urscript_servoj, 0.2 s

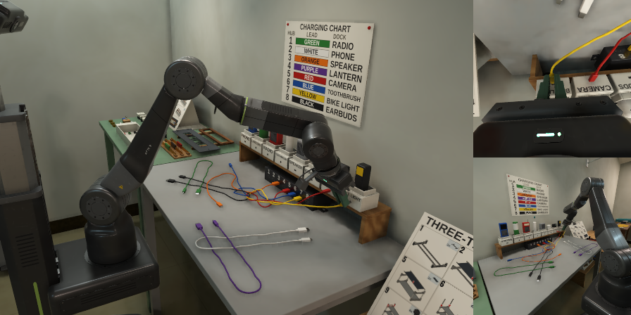R joints 30 41 61 19 52 -38, 649 -346 122, 51 0 -86, 0 100 0, 9. Torso joints 325. Base. Camera -68 -1038 610, 44 82 -36, 88 -47 1
servoj([0.5247, 0.7225, 1.0623, 0.3333, 0.9115, -0.6719])
rq_move(235)
set_torso([0.325])
set_base([0.000, 0.000, 0.0000])

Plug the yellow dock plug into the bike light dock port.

servoj([0.5166, 0.7380, 1.0350, 0.3257, 0.9161, -0.6578])
rq_move(255)
set_base([0.000, 0.000, -0.0001])
